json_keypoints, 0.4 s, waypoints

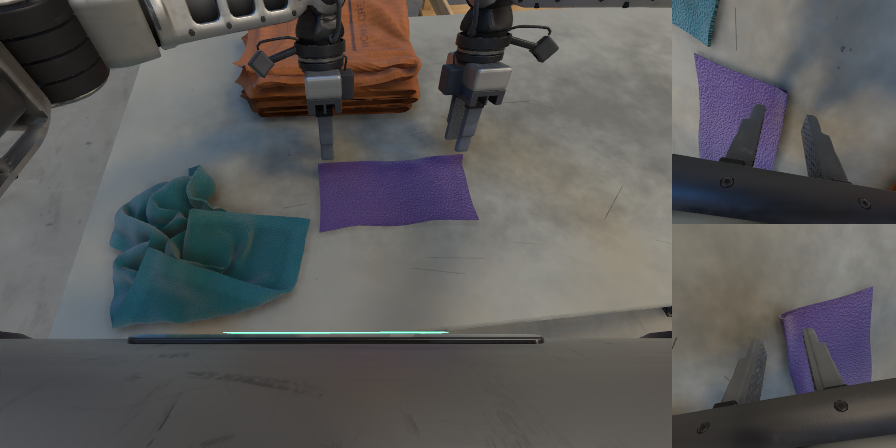R 458 -209 862, -36 -4 -93, -93 -7 36, 36. L 440 16 863, -37 -4 -93, 93 7 -37, 36. Base. Head 0 63. Camera 103 0 1230, 45 0 -89, 0 -100 0
{"right": {"points": [501.4, -204.9, 974.1, 484.0, -207.5, 852.1, 431.8, -211.5, 872.6]}, "left": {"points": [484.0, 20.5, 974.4, 465.8, 17.5, 852.6, 413.7, 13.6, 873.4]}, "base": [0.0, 0.0, 0.000], "head": [-0.001, 1.099]}

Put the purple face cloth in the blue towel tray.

{"right": {"points": [482.2, -206.3, 996.6, 486.3, -207.1, 873.5, 431.2, -211.4, 884.5]}, "left": {"points": [465.4, 18.3, 996.9, 468.2, 17.7, 873.6, 413.3, 13.5, 885.3]}}
